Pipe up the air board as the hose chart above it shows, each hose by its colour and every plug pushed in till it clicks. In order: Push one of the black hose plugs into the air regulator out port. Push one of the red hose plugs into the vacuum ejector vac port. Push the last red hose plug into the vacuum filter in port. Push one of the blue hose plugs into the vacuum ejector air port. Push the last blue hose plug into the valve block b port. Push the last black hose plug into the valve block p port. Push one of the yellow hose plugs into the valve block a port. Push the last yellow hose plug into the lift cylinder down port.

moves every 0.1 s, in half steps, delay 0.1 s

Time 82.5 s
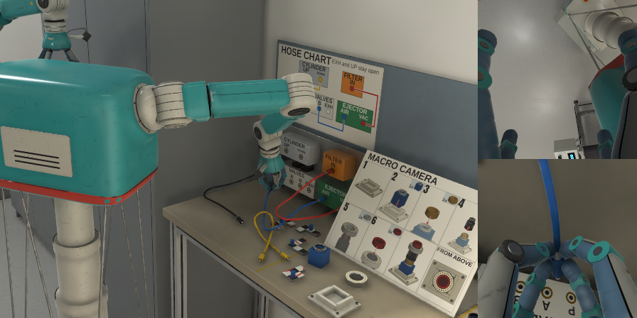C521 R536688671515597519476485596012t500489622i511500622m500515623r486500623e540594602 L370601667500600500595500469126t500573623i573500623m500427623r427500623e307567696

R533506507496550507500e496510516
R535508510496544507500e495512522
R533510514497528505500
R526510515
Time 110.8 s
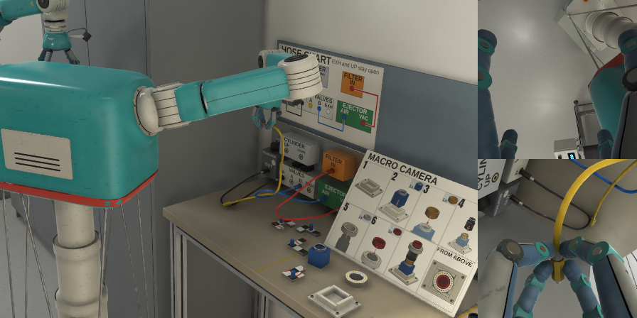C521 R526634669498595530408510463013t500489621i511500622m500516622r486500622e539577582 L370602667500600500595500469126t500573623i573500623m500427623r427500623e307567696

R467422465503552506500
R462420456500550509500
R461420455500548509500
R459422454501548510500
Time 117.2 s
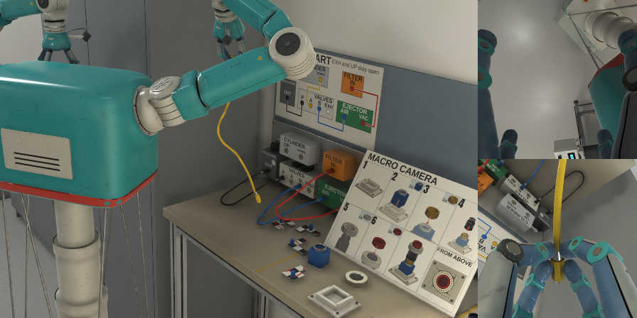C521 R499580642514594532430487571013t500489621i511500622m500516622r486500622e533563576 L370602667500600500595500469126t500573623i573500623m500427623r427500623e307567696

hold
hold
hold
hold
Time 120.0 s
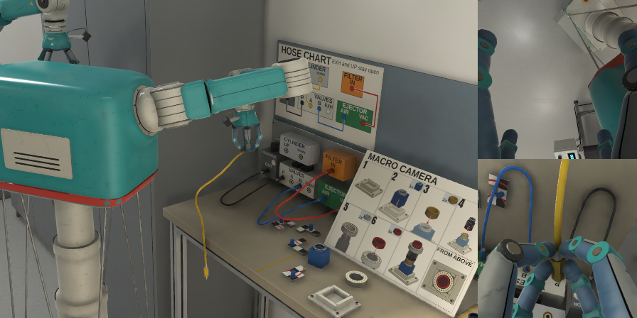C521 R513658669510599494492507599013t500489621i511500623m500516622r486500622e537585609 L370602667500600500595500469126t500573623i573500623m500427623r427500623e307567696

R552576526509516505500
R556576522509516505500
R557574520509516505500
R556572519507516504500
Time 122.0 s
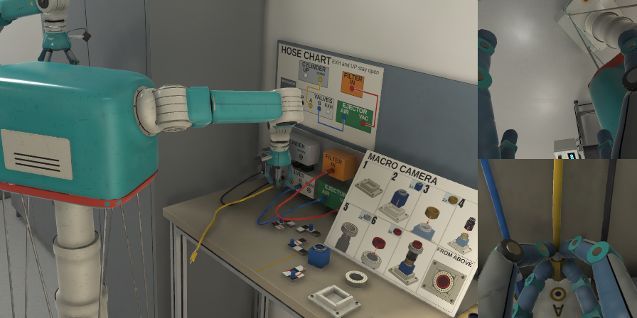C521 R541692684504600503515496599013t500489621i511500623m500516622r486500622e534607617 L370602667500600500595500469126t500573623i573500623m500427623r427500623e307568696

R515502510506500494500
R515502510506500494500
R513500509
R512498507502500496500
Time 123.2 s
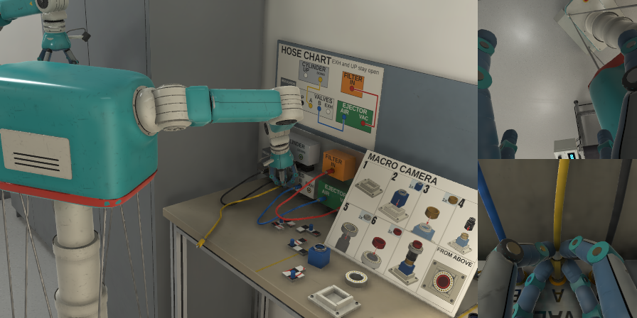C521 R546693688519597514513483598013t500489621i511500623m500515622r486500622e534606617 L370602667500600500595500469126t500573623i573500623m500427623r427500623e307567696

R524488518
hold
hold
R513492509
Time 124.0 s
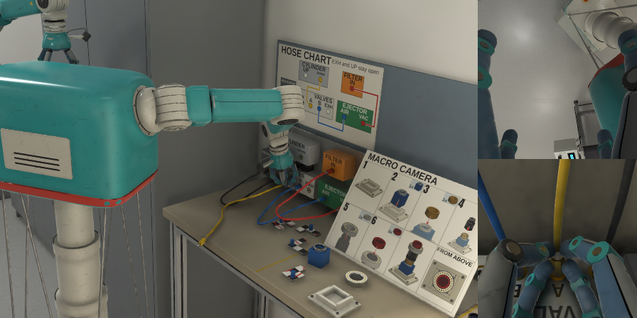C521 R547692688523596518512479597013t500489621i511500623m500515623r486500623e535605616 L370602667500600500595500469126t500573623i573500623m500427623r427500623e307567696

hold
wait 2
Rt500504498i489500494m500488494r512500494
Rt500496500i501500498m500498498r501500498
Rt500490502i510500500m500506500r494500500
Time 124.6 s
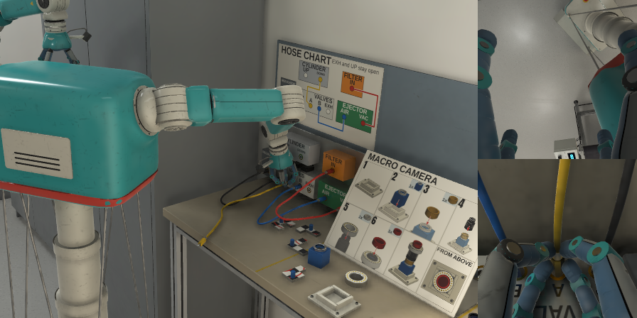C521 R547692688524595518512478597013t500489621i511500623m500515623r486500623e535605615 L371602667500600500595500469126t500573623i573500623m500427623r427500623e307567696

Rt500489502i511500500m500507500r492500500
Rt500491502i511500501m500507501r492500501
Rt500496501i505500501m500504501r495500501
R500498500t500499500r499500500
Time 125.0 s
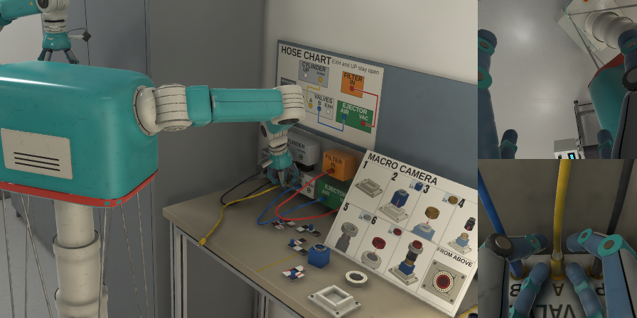C521 R546692688524595518512478597030t500478623i522500623m500521623r478500623e535605615 L370602667500600500595500469126t500573623i573500623m500427623r427500623e307567696

R498494499t500499500i501500500m500502500r498500500
R490480492i501500500
R482464483500502500500
R466456467499510502500
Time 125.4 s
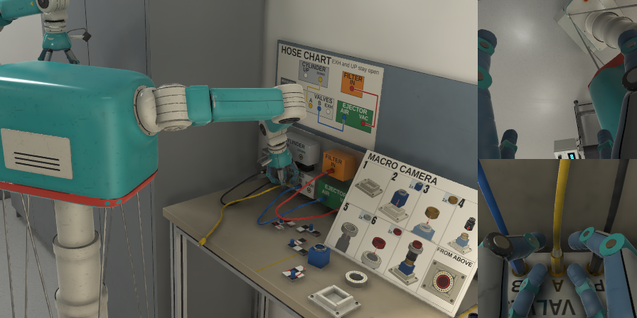C521 R545690687524595518512478597033t500477623i523500623m500523623r477500623e535604615 L370602667500600500595500469126t500573623i573500623m500427623r427500623e307567696

R447454450499522506500
R435466436496534511500e510468469 Le500500500
R430478429493544517500
R427486425492548518500
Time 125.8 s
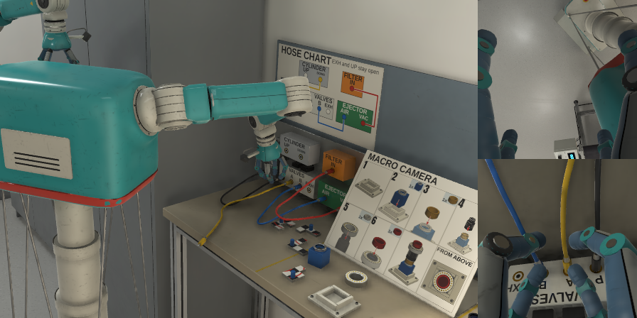C521 R533682676521597512531481593034t500477623i523500623m500524623r476500623e538597608 L370602667500600500595500469126t500573623i573500623m500427623r427500623e307567696

R426490427493548517500
R426500427493546517500
R426510427494542515500
R429522431498538512500e502506488
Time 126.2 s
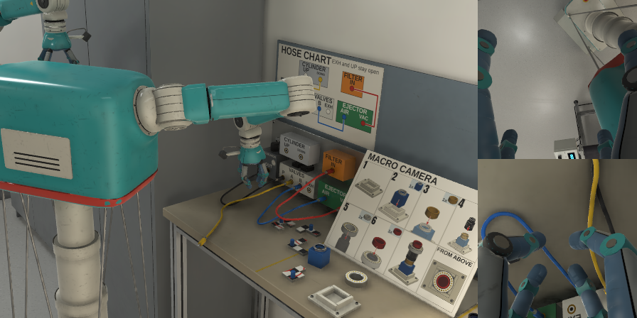C521 R517682660511599502563492577034t500477623i523500623m500524623r476500623e540595602 L370602667500600500595500469126t500573623i573500623m500427623r427500623e307567696

R429534434499534511500
R429540438499532511500
R431544439500530509500
R445542447501524507500
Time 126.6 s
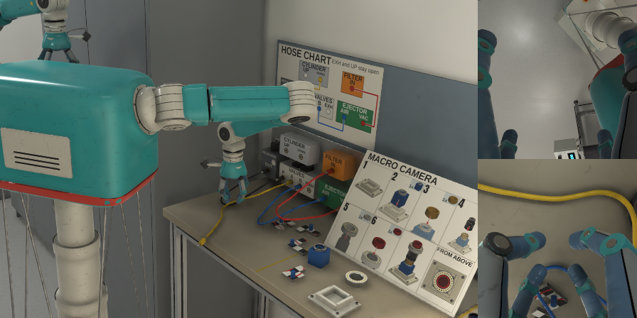C521 R502690646503600499581498559034t500477623i523500623m500524623r476500623e540598600 L370602667500600500595500469126t500573623i573500623m500427623r427500623e307567696

R459538454502520505500
R472538464501514503500
R479538468501510503500
R483536472502510501500
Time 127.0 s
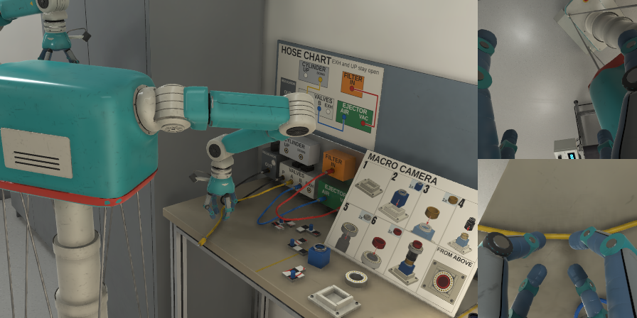C521 R493699637500600500588500548034t500477623i523500623m500524623r476500623e540606599 L370602667500600500595500469126t500573623i573500623m500427623r427500623e307567696

R489530474
R507516479500496500500
R526504482500488500500
R536500484500484500500
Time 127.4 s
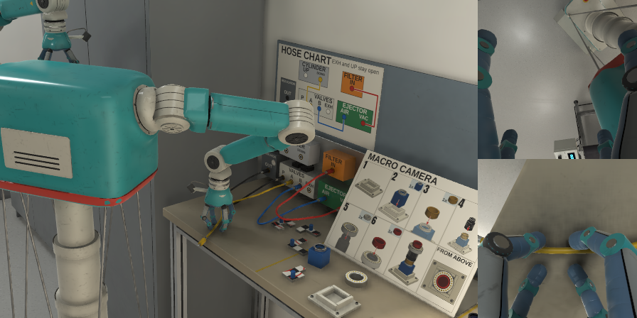C521 R493705632500600500588500547034t500477623i523500623m500524623r476500623e540611596 L370602667500600500595500469126t500573623i573500623m500427623r427500623e307567696

R540498481500480500500
R543498485500476500500
R545498488500474500500
R546498496500470500500e503470490
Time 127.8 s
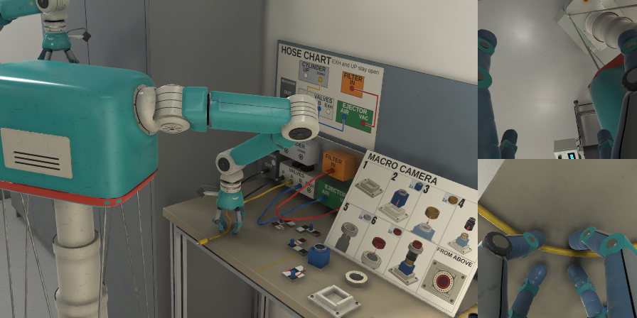C521 R502705629500600500579500561035t500475624i523500623m500524623r476500623e541606591 L370602667500600500595500469126t500573623i573500623m500427623r427500623e307567696

R547498501501468498500e501476494
R543498505500468500500t500502499
R536498506500472500500
R520498504500484500500t500500499
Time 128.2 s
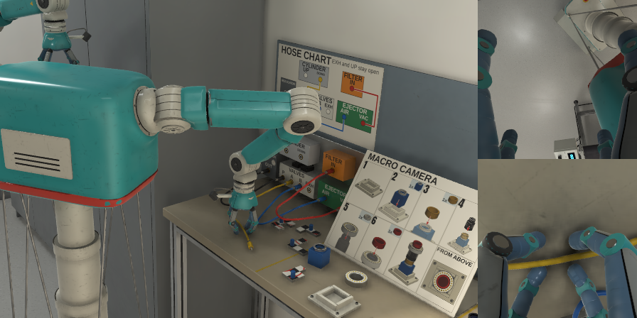C521 R512705629500600500564500577034t500477623i523500623m500524623r476500623e542601588 L370602667500600500595500469126t500573623i573500623m500427623r427500623e307567696

Rt500499500
hold
hold
R501480494501502498500
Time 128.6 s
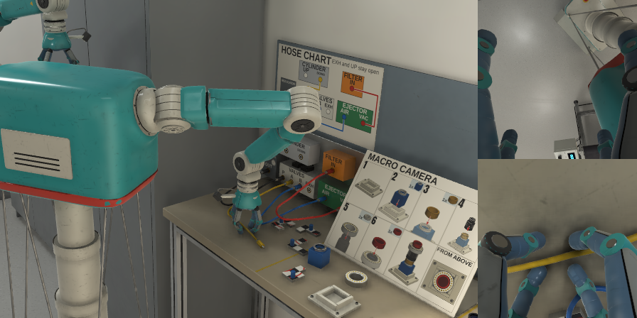C521 R513705630500600500560500580034t500476623i523500623m500524623r476500623e542600588 L370602667500600500595500469126t500573623i573500623m500427623r427500623e307567696

R507464488500510496500
R511464481498534495500
R514474475497556494500
R515484469495566493500
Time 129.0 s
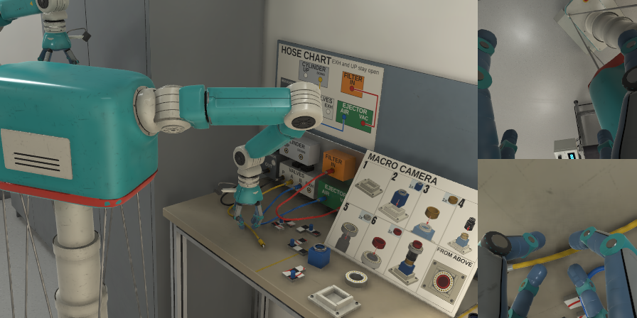C521 R515699627503600499573499568034t500476623i523500623m500524623r476500623e542596584 L370602667500600500595500469126t500573623i573500623m500427623r427500623e307567696

R514488471495568493500
R514488471496570491500
R515488472496570491500
R515488472497570494500
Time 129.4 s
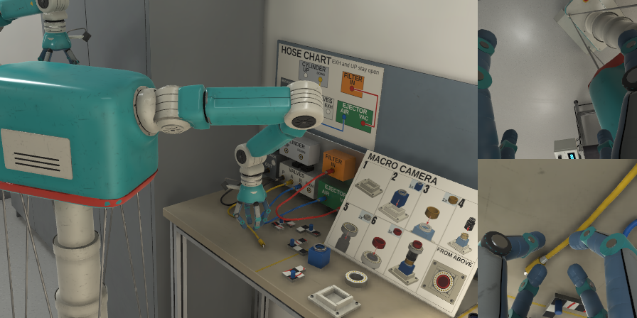C521 R518697620507600493597495524034t500476623i523500623m500524623r476500623e542594579 L370602667500600500595500469126t500573623i573500623m500427623r427500623e307567696

R514490471497568494500
R512490475497560494500e498486487
R510490478496550495500e498488492
R507494488497530496500e499492497
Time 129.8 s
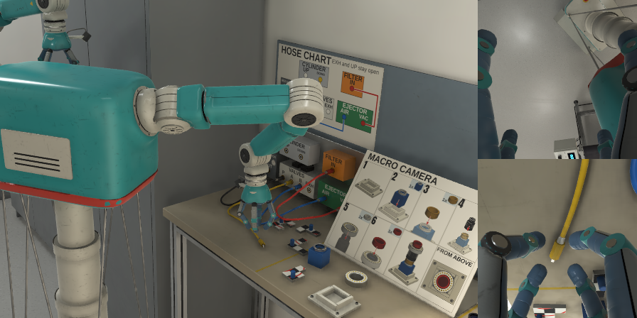C521 R521695615507599488597491477034t500476623i523500623m500524623r476500623e541592575 L370602667500600500595500469126t500573623i573500623m500427623r427500623e307567696

hold
R500498500
R498498499500500500500
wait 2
R505514496500512500500
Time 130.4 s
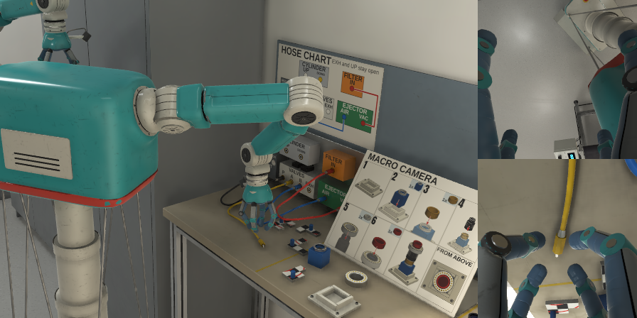C521 R522695614507599486594489468034t500476623i523500623m500524623r476500623e541591575 L370602667500600500595500469126t500573623i573500623m500427623r427500623e307567696

R507532492500522500500
R507538492500524500500
R505534496500518500500
R503530499
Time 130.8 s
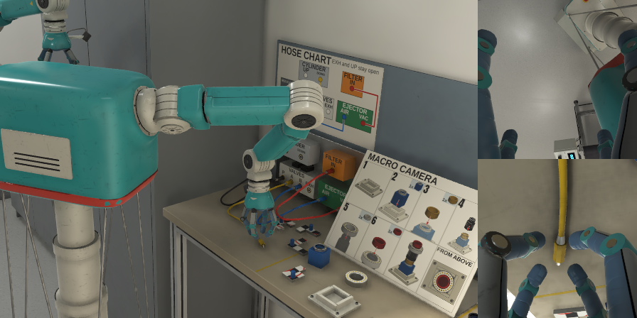C521 R523700613505599486590489457034t500476623i523500623m500524623r476500623e541594577 L370602667500600500595500469126t500573623i573500623m500427623r427500623e307567696

R500526500
R501514498
R502510496500500500500t500502501i498500501m500496500r504500500
hold
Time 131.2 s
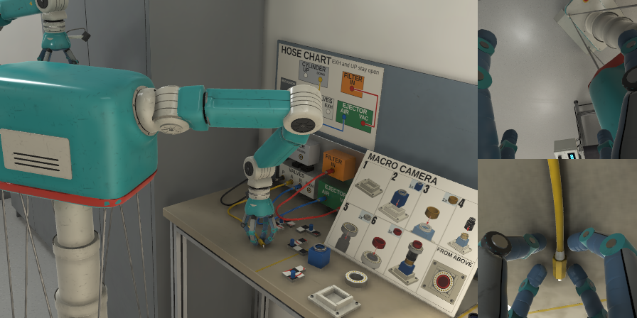C521 R523705613504599486588490454033t500478622i522500622m500524623r476500623e542597578 L370602667500600500595500469126t500573623i573500623m500427623r427500623e307567696

R502508496i498500501m500496500r505500500
Rt500502501i498500501m500495500r505500500
Rt500502501i497500501m500495500r505500500
Rt500502501m500495500r505500500
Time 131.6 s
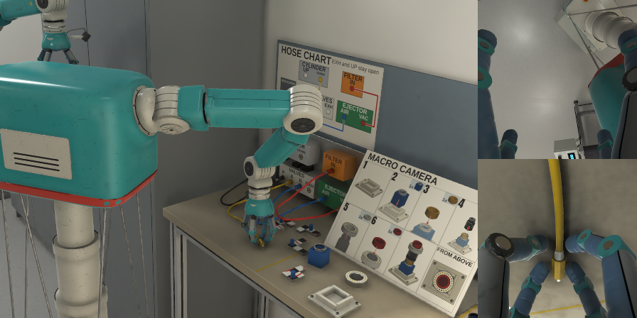C521 R523705613504599487588490454026t500480622i519500622m500520623r481500623e542597578 L370602667500600500595500469126t500573623i573500623m500427623r427500623e307567696

Rt500503501i497500501m500495500r505500500
Rt500503501i497500501m500500499r500500499
Rt500503501i497500501m500501500
Rt500503501i496500501r499500500
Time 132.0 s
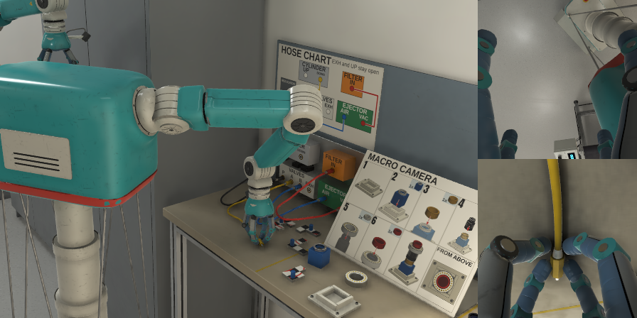C521 R523705613504599487588490454020t500484622i515500623m500517624r483500624e542597578 L370602667500600500595500469126t500573623i573500623m500427623r427500623e307567696

Rt500503501i496500501
Rt500504501i498500501
Rt500502499i496500498m500494498r505500498
Rt500507496i489500494m500486494r513500494
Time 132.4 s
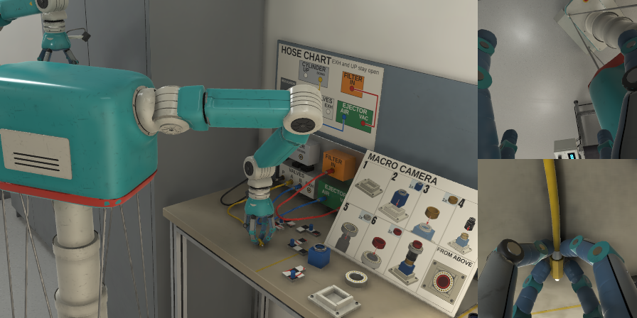C521 R523704613504599487588490454018t500487623i512500623m500518624r482500624e542597578 L370602667500600500595500469126t500573623i573500623m500427623r427500623e307567696

Rt500512493i482500489m500480490r520500490
Ri482500490m500481490r519500490
hold
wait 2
R504494493
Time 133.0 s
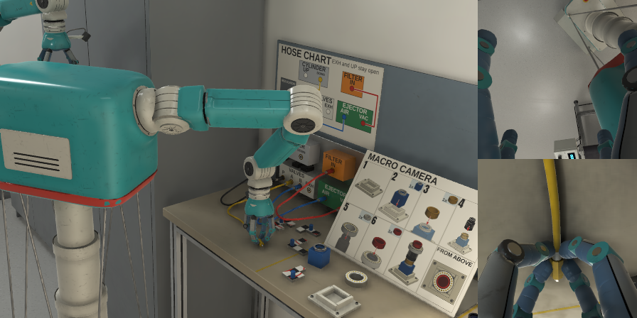C521 R523705613504599486588490454012t500488622i511500622m500514622r485500622e542597578 L370602667500600500595500469126t500573623i573500623m500427623r427500623e307567696

R504482493
R501464498
R498454499t500508496i488500494m500487494r512500494
R498458499
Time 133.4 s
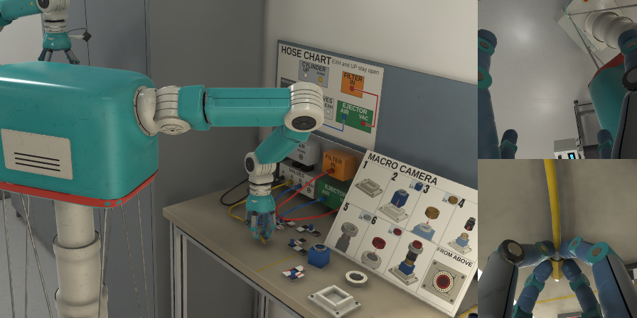C521 R523700612504599486588490454012t500488622i511500622m500514622r485500622e542595577 L370602667500600500595500469126t500573623i573500623m500427623r427500623e307567696

R501468498
R500482500
R498492499
hold
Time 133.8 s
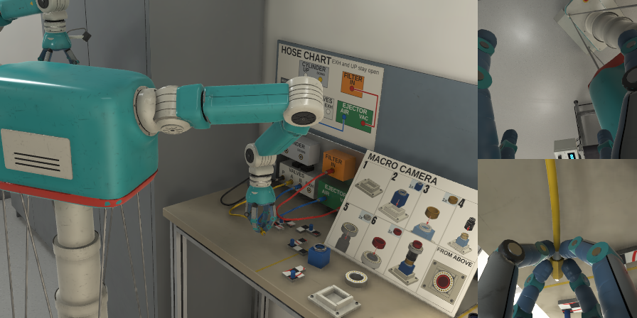C521 R523695612504599486588490453013t500488622i511500623m500515623r485500623e541590574 L370602667500600500595500469126t500573623i573500623m500427623r427500623e307567696

hold
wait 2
R497484510500490500500
R493468521500478500500
R487450532502466501500
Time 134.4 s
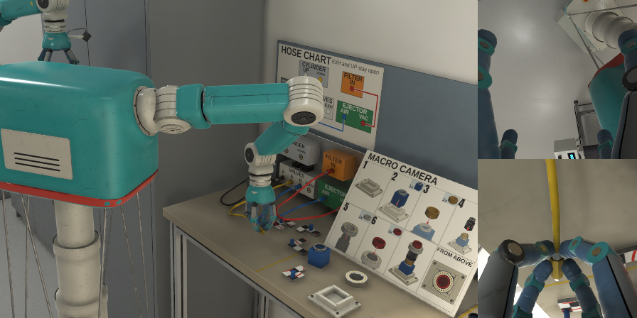C521 R523694613505599486589490456013t500488622i511500623m500515623r485500623e541590574 L370602667500600500595500469126t500573623i573500623m500427623r427500623e307567696

R484436541502458501500
R483430548502452501500
R486434550502448501500
R493444551500446500500
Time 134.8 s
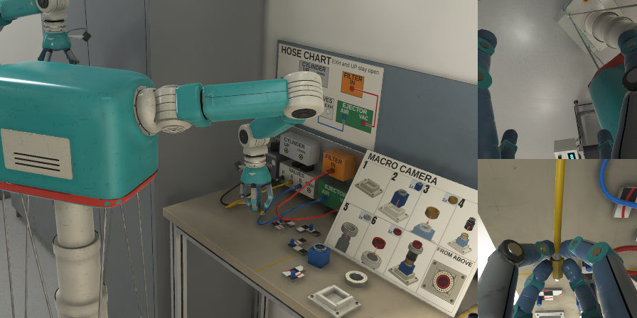C521 R520681622508599489598491484013t500488622i511500623m500515623r485500623e540587575 L370602667500600500595500469126t500573623i573500623m500427623r427500623e307567696

R501456553500446500500
R509468553500448500500
R517478553502448501500
R519484552502448501500e500498530
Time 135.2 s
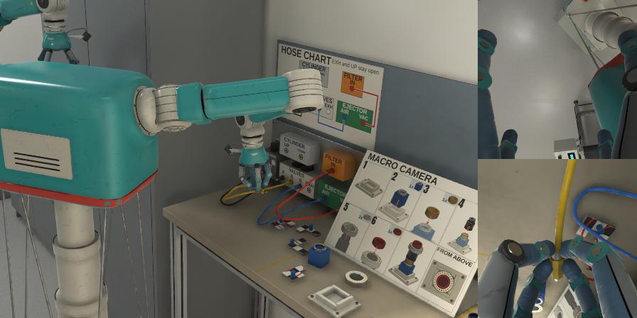C521 R520672633511599493597491524013t500488622i511500623m500515623r485500622e541586579 L370602667500600500595500469126t500573623i573500623m500427623r427500623e307567696

R523484554500448500500
R523484554500448500500
R524486552500446500500
R525486550502446501500
